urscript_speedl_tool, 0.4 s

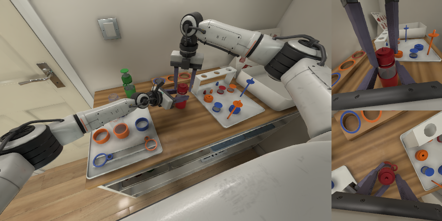R 87 347 460, 0 100 0, 97 0 -24, 62. L 90 395 464, 74 36 56, 60 0 -80, 57. Base. Head -20 49. Camera 1340, 0 75 66, 100 0 0

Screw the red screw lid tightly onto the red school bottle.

speedl(in_tool([0.000, 0.000, 0.001, 0.00, 0.00, -2.04]), a=5) # right
rq_move(131) # right
speedl(in_tool([0.000, 0.000, 0.000, 0.00, 0.00, 0.00]), a=5) # left
rq_move(160) # left
set_base([0.000, 0.000, 0.000])
set_head([0.00, 0.00])
